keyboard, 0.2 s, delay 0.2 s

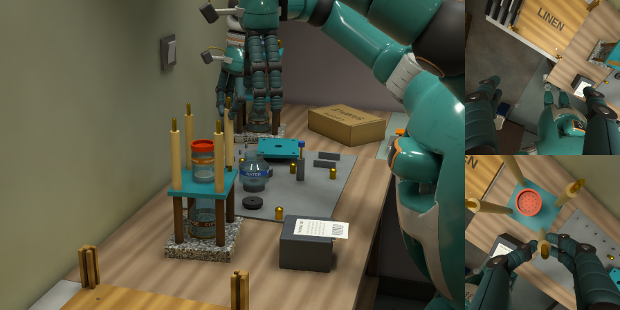R -10 401 1385, -15 99 -7, -39 0 92, 10, tips 0 -14 145, 12 13 147, -12 13 146. L 35 235 919, 0 100 0, -16 0 99, 126, tips 0 75 145, 12 -74 147, -12 -74 147. Base. Camera 703, 0 34 94, 100 1 0

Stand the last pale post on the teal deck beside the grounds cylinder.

R> f1 x10
